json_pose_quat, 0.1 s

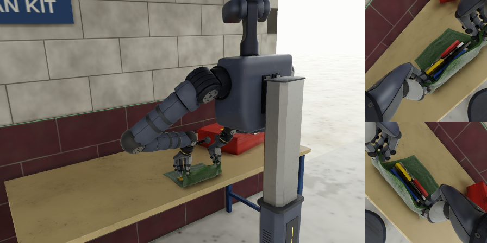R 347 -96 79, -10 -2 -99, 98 20 -10, 0, tips 14 37 124, 21 48 125, 4 48 124, -13 47 122, -27 49 109. L 357 96 80, -10 2 -100, -97 24 10, 0, tips 16 -43 123, 22 -57 125, 4 -53 124, -13 -51 122, -28 -53 109. Base. Camera -714 912 697, 77 -58 -25, -61 -79 -4
{"right": {"position": [0.347, -0.096, 0.079], "rotation": [0.031, -0.632, -0.773, 0.039], "gripper": 0.000, "thumb": [0.014, 0.037, 0.124], "index": [0.021, 0.048, 0.125], "middle": [0.004, 0.048, 0.124], "ring": [-0.013, 0.047, 0.122], "little": [-0.027, 0.049, 0.109]}, "left": {"position": [0.357, 0.096, 0.080], "rotation": [0.031, 0.616, -0.786, -0.038], "gripper": 0.000, "thumb": [0.016, -0.043, 0.123], "index": [0.022, -0.057, 0.125], "middle": [0.004, -0.053, 0.124], "ring": [-0.013, -0.051, 0.122], "little": [-0.028, -0.053, 0.109]}, "base": [0.000, 0.000, 0.000]}

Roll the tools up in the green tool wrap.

{"right": {"position": [0.348, -0.096, 0.080], "thumb": [0.019, 0.068, 0.110], "index": [0.019, 0.031, 0.117], "middle": [0.005, 0.042, 0.121]}, "left": {"thumb": [0.019, -0.068, 0.110], "index": [0.020, -0.040, 0.118], "middle": [0.004, -0.048, 0.121]}}
